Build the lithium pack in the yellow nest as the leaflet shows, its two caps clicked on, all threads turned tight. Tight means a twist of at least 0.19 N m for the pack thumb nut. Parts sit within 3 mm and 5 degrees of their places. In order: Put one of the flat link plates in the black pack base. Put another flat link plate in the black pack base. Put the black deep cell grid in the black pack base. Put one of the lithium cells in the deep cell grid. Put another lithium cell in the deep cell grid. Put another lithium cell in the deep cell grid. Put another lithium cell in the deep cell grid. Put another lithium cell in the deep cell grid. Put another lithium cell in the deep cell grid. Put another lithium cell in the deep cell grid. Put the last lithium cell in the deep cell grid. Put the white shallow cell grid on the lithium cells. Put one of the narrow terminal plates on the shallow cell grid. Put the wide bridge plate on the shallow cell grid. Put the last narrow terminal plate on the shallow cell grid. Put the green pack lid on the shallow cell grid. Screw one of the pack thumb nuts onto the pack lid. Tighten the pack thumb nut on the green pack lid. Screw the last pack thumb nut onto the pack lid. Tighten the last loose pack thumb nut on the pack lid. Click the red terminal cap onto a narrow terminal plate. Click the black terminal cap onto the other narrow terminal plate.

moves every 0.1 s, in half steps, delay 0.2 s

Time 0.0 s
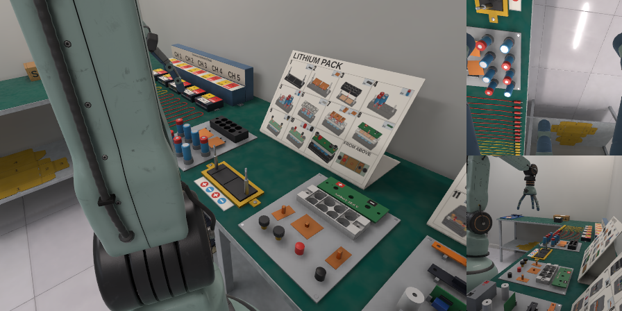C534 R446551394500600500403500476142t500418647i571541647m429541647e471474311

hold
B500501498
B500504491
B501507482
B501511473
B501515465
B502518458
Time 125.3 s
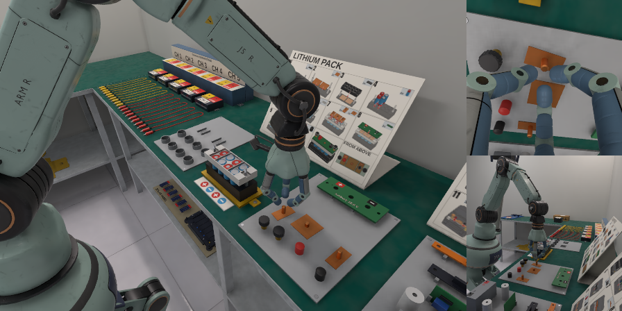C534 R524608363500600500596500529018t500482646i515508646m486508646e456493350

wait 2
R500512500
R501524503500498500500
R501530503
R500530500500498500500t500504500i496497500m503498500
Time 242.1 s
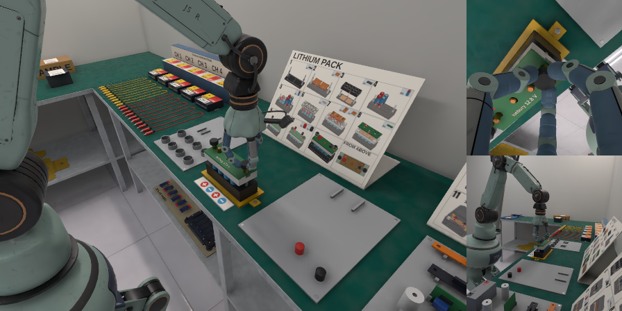C534 R502594381501600500433501426016t500485646i515504646m489513646e436482351

Rt500499500i500499500m501500500
Rt500498500i502501500m498501500
Rt500496500i502503500m496501500
Rt500495500i503505500m494500500
Rt500495500i503507500m493499500
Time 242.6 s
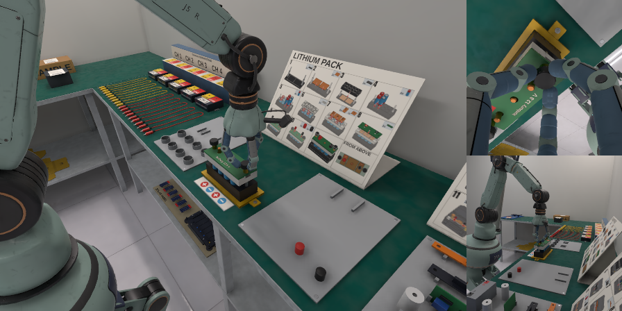C534 R502593381501600500432501426023t500481646i519504646m487515646e436482351

Ri502506500m495498500
Ri500503500m497498500
hold
Rm499499500
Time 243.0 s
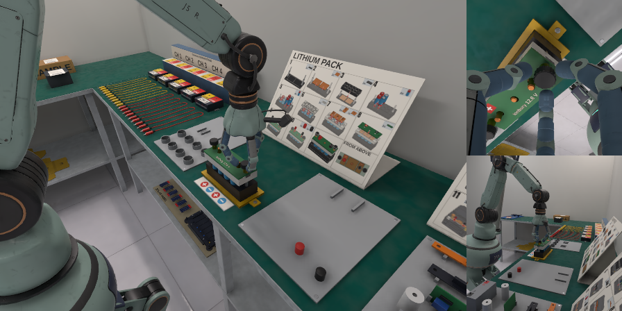C534 R502593381501600500432501426031t500476646i520511646m480512646e436482351

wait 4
R500502500
hold
hold
hold
R501482496
R506466487500494500500
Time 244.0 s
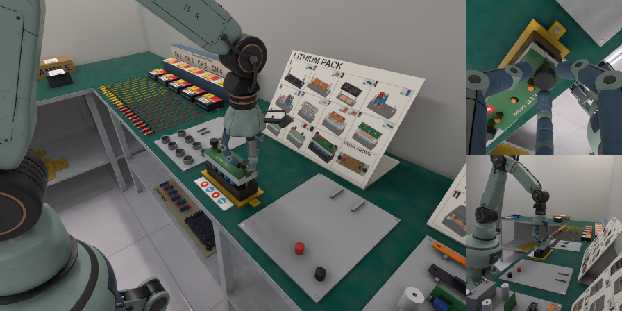C534 R502593381501600500432501426031t500476646i520511646m480512646e436482351

R520468465500464500500
R535486444499430502500m499500500
R541504434499412502500t500502500i496498499m503498499
R541516434500408500500i499500500m501499500
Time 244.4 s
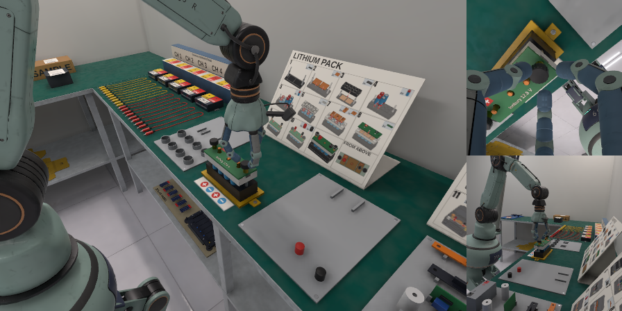C534 R505588376501600500447501415031t500476646i520511646m480512646e436481348

R538524434500408500500i496498499m503498499
R537528436498408499500t500499501i501501501m499501501
R537532436498406499500t500502499i497498499m503498499
R536530438500406500500t500500501i501501501m499500501
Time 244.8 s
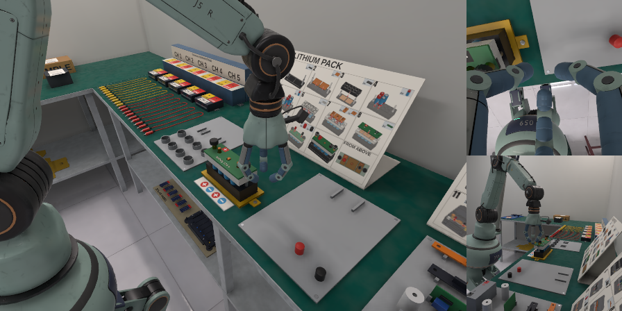C534 R514592361500600500513500401026t500478646i518510646m482511646e442484346

R539530437500406500500
R539532437500406500500t500499501m499501501
R537534440500408500500
R532538444500406500500
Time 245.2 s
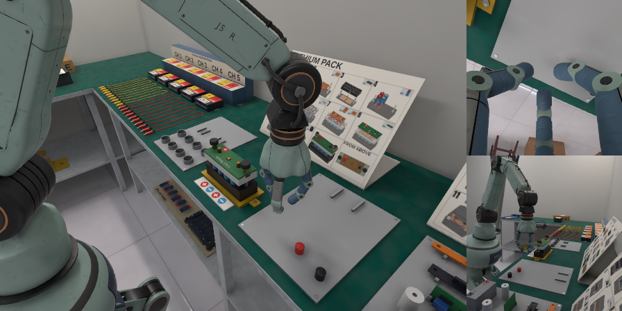C534 R522599347500600500574500433027t500478647i518511647m481511646e451488343

R522542462499404497500
R511538483499414497500
R503522495500446500500
R499508497500480500500
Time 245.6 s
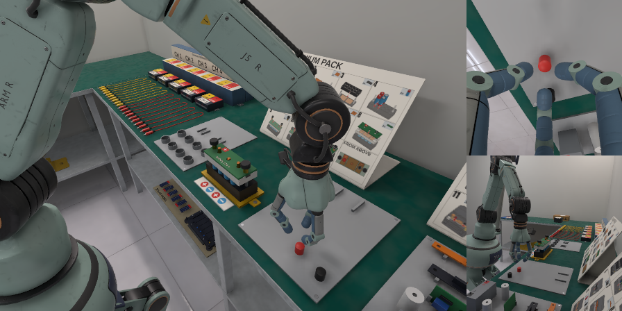C534 R528607337500600500600500496028t500478647i518511647m481511647e459493340

hold
hold
R500510500
R500522500
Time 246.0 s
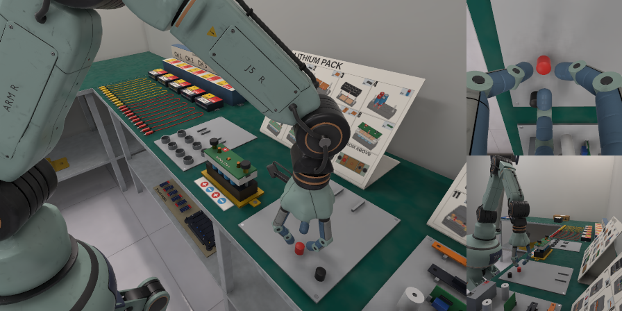C534 R528609337500600500599500512028t500478647i518511647m481511647e459493340

R498530499
R498530499t500506500i495497500m504497500
R500520500
R500510500t500506500i495497500m505497500
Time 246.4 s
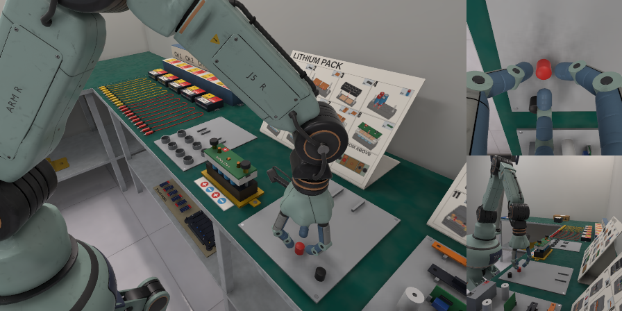C534 R528614337500600500599500512027t500478647i518511647m481511647e462496340

Rt500506500i495497500m505497500
Rt500506500i495497500m505497500
Rt500504498i495497497m504498498
Rt500507495i490494493m509495494
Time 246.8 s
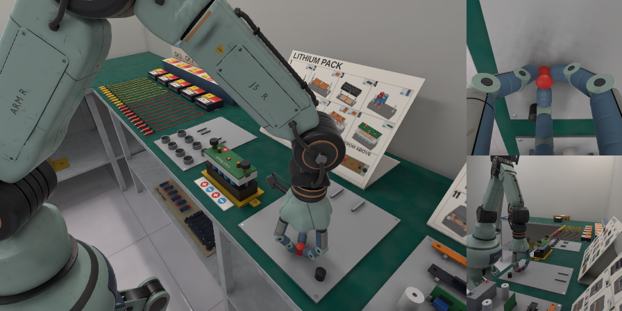C534 R528616337500600500599500512016t500485648i513508648m486508647e463496340

Rt500511493i485492490m514492490
hold
R500496500i487493493m513493493
R500478500
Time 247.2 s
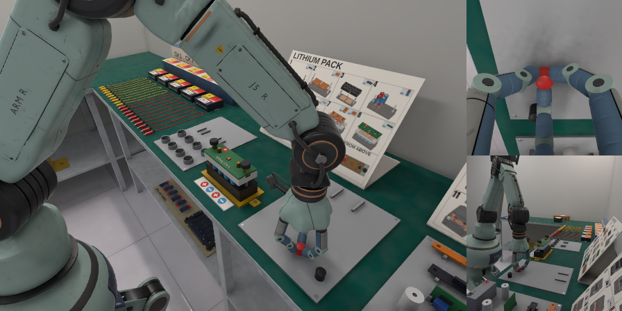C534 R528616336500600500599500512013t500486646i512507646m486508646e463496340

R500452500
R500422500
R499402502
R490400515
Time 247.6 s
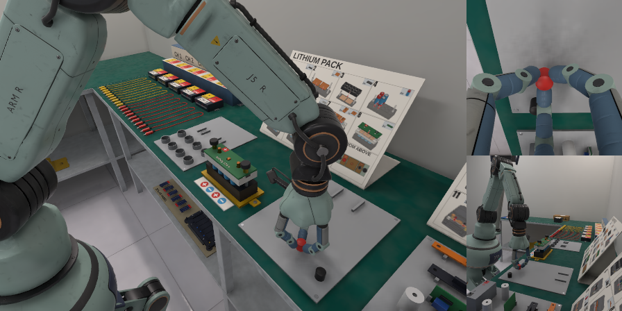C534 R528606337501600500599499512013t500487646i512507646m486508646e458492340

R478408533
R462440559
R450468580
R444490590
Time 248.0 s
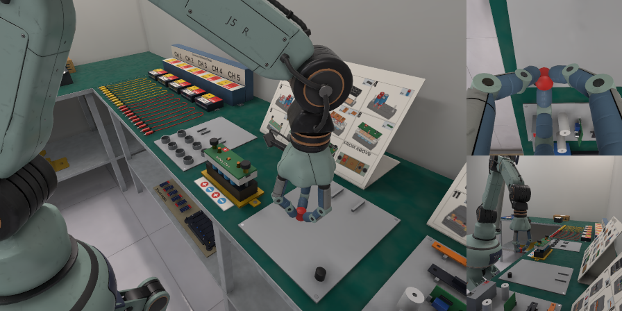C534 R525588342501600500599499512013t500487646i512507646m486508646e446485342

R441498593
R440500592
R440500592
R442500591
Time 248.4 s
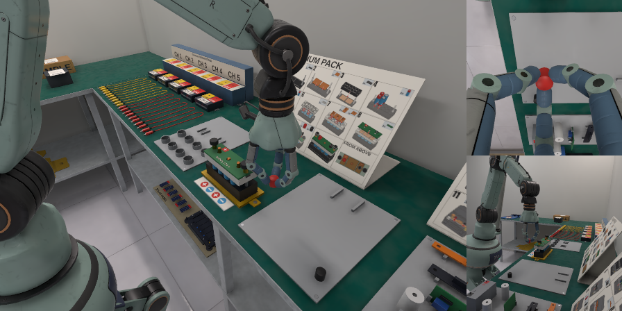C534 R512586361501600500599499512013t500487646i512507646m486508646e436481346

R441500593
R440502592
R441500590
R441500593
